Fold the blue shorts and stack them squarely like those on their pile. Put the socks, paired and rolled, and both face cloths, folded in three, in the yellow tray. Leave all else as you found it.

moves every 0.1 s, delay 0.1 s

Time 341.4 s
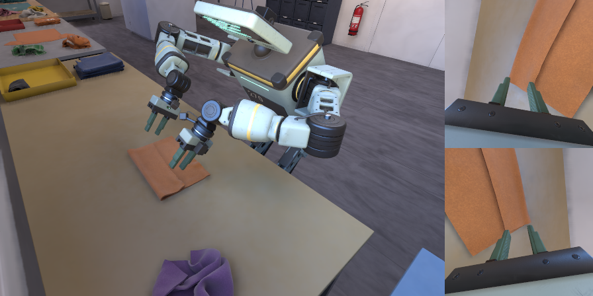C537 R433635454453579460435439456036e440571548 L464636406443578473556561556037e566591388

R496497490511499487500 L494495501507502483500
R495497490512500487503 L494495500507501483503
R495496489512500487500 L495495500506501483500
R495497491512499487503 L495496501506502483503
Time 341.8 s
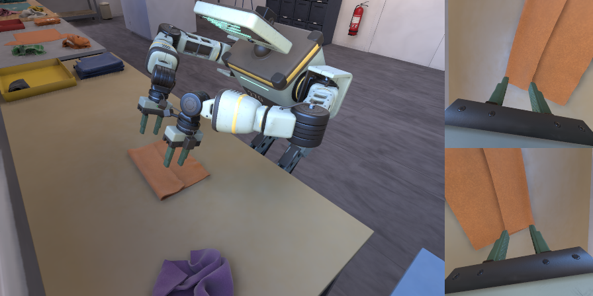C537 R432634449470592475425461446043e442571541 L462634406465592482571538559043e556586393

R496498493512499487500 L496497501506502483500
R498498495511499488500 L498497501505502484500
R500498497506500493500 L500498501503501490500
R500500499502500498500
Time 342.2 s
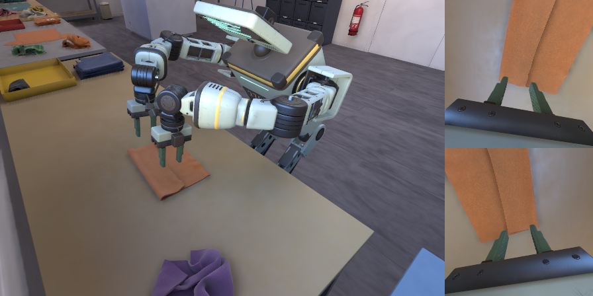C537 R431632446488599491421485441046e445576529 L460632406488599491579515559046e544584400

L500500500500500500500
hold
hold
B501500500
B510500500
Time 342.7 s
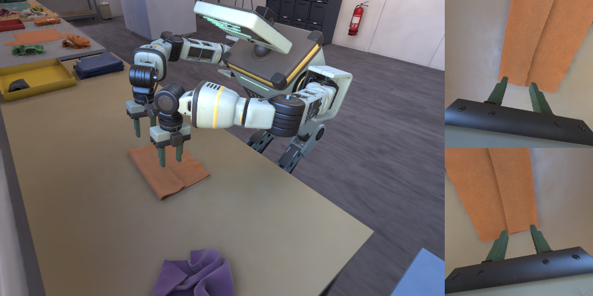C537 R431633446489599492421486440046e446576528 L460632406489599492579514559046e543584401

B525500500
B539500499
L497504497 B546500499
B543500499
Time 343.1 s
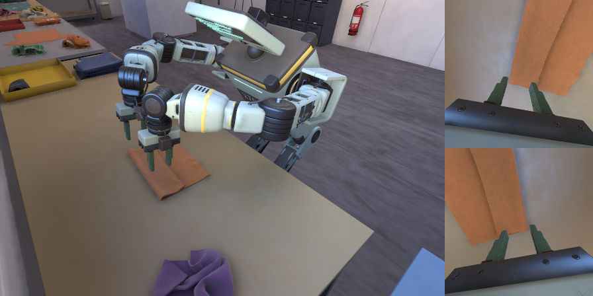C537 R421632439488599492421486441046e439576522 L451632399489599491579514559046e535584395

R501499501 B530500499
B512500500
hold
hold
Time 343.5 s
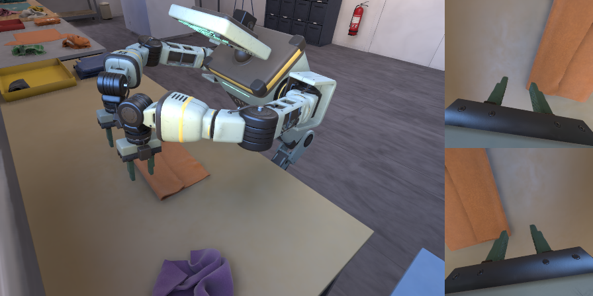C537 R411633432489599492421486441046e427576514 L441633392489599492579513559046e524584387

hold
hold
hold
hold
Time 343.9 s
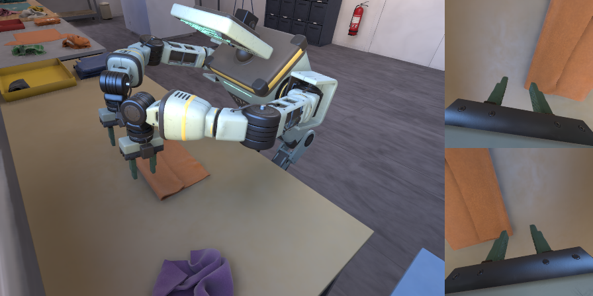C537 R413633433489599492421486441046e428576515 L442632393489599492579514559046e525584388

hold
hold
R501505503502500497500 L504505500502500497500
R503510508505500494500 L508510501505500494500
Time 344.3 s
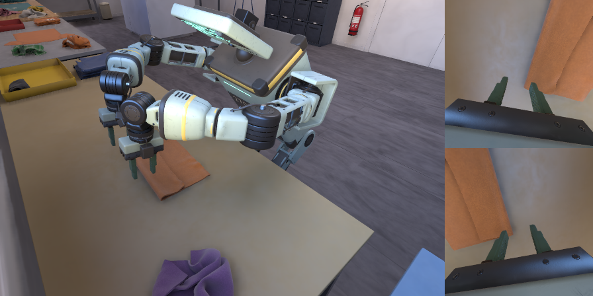C537 R413633433489599492421487441046e428576515 L443633393489599492579513559046e525584388

R505515510506500492500 L510514500506500493500
R505517511505500492497 L512517500506500493497
R504518513505500493500 L513519500505500492497
R505518512506500493500 L512518500505500492500
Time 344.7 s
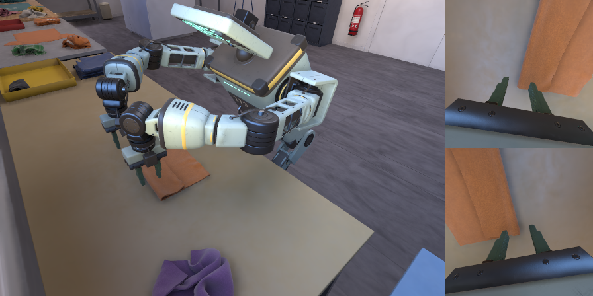C537 R414639438500600500420500440043e427580514 L448639393500600501580500560043e524588387

R505517510506500492500 L510517500505500492500
R504515506505500493500 L507515500505500493500
R502513503503500496500 L504513500503500496500
R501512501 L502512500
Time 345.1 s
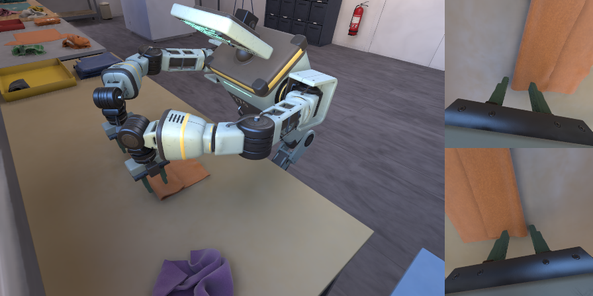C537 R416645441510599507421512441043e426585513 L451646393510599507579488559043e523592388

R500510501 L500510500
R500510500 L499509500
R499510500 L500509500
R499508500 L500509500
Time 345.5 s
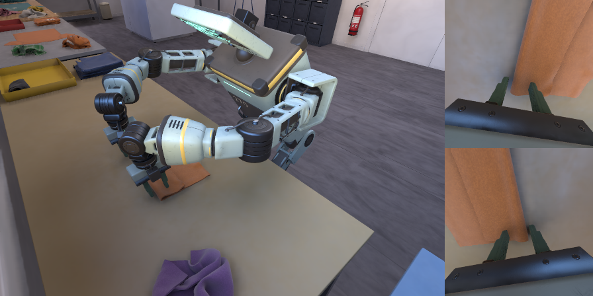C537 R416650442511599508421514441043e426588513 L451650393511599508579486559043e522594388

R500506500 L500507500
R500505500 L500505500
R500503500
L500501500
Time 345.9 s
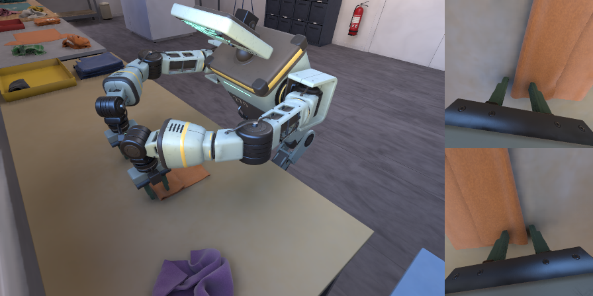C537 R416653442511599508421514441043e426590513 L452654393511599508579486559043e522596387

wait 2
R501501501500500500495 L501501501501500500495
R502501501500500500490 L502501501501500500490
R502501502501500499500 L502501501501500499500
R502501502501500498495 L502501501501500498495
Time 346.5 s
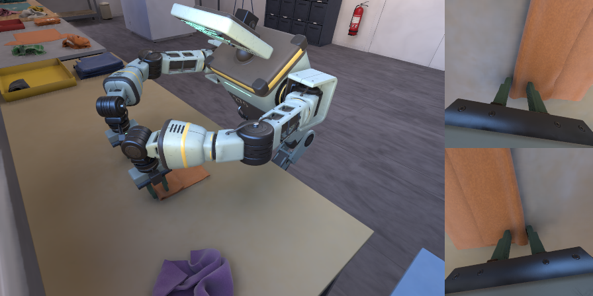C537 R417653442511599509421514441033e426590513 L452654393511599509579486559033e523596387

R502501501501500498500 L502501502501500498500
R502502502502500498494 L502501502501500498495
R503502502502500497500 L502501502502500497500
R503501502502500497495 L502501502502500497495
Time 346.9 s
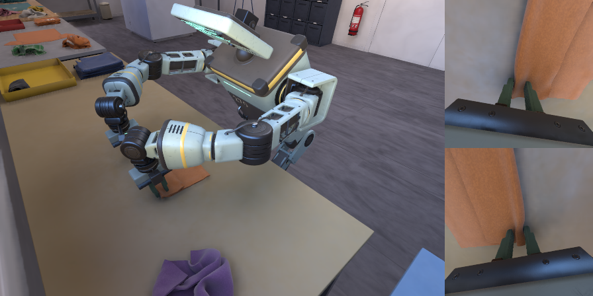C537 R418653443514598511421518441022e426590512 L453654394514598511579482559023e522597388

R503501502503500497500 L502501502502500497500
R502502502503499496495 L502501502503500497494
R502501501502499497500 L502501502503500497500
R502501501502500498492 L502500501501500498493
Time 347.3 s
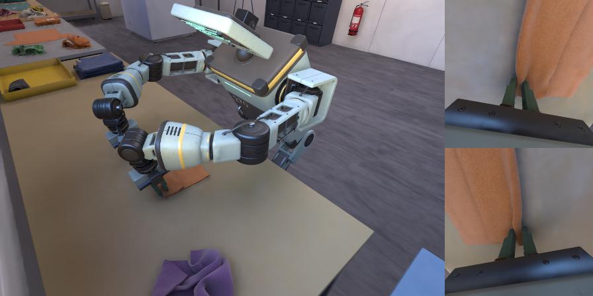C537 R419653444519597515423524442015e427591511 L454654395519597515578476558013e521597389

R503501502501500499492 L503500501500500499493
R503501502500500500494 L503501501
R501501502500500500494
R500502501500500500495
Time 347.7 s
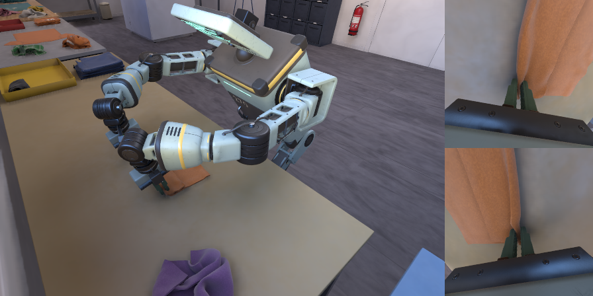C537 R420653444520597515423525442009e427591510 L455653396520597515577474558009e521597389

hold
hold
hold
R501495501499500501500 L501493500499500502500
R502486501497500503500 L502484501499500504500
